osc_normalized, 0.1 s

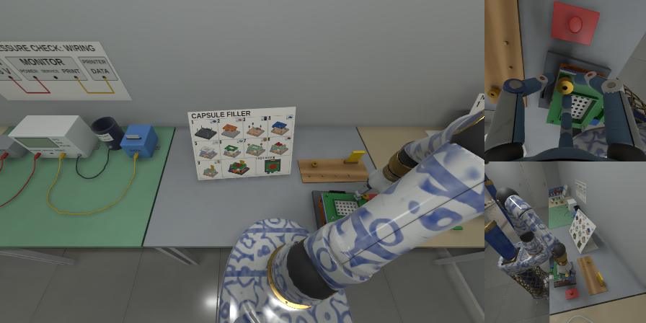R 312 -309 105, 1 -1 -100, -95 30 -1, 39, tips 0 -28 146, 22 12 146, -23 17 146. Base. Head 0 55. Camera 12 151 750, 57 0 -82, 0 -100 0

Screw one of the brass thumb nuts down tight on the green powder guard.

[0.001, 0.000, 0.002, -0.002, 0.000, 0.173, 0.47, 0.000, 0.006, 0.000, 0.000, 0.000, 0.000, 0.000, 0.000, 0.000, 0.000, 0.000, 0.000, 0.000, 0.000]
